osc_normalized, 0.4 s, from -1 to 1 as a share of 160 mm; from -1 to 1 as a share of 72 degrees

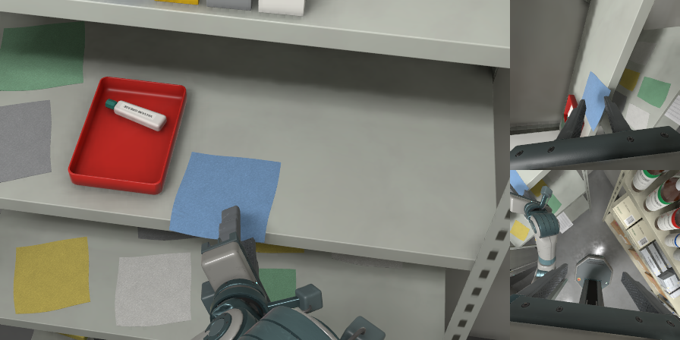R 441 43 271, 0 0 -100, 0 -100 0, 128. L 672 411 37, 52 73 -45, 7 -56 -82, 44. Camera 305 -107 997, 37 49 -79, 80 -59 1

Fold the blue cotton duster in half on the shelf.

[0.000, 0.000, 0.000, 0.000, 0.000, 0.000, -1.00, -0.043, -0.130, -0.034, 0.134, 0.121, -0.167, 0.38]
